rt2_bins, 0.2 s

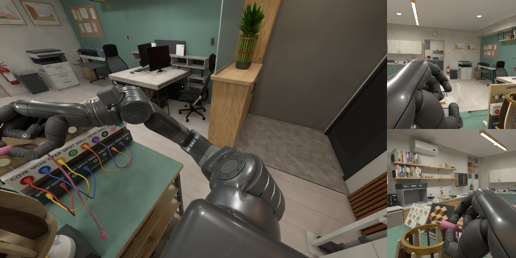R 380 -46 453, 9 87 -48, 74 26 61, 1, tips 17 34 106, 19 56 108, 7 45 62, -10 43 56, -22 42 51. L 290 416 473, 50 -71 -49, -78 -13 -61, 10, tips 17 -29 107, 18 -64 108, 6 -43 74, -10 -40 66, -21 -39 60. Base. Head -61 38. Camera 35 -75 618, 38 -69 -61, -87 -49 0

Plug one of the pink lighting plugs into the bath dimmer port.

0 128 128 128 128 128 128 254 128 128 128 128 128 128 128 128 128 128 128 128 128 128 128 128 128 128 128 128 128 229 128 128 128 128 128 128 128 128 128 128 128 128 128 128 128 128 128 128 128 128
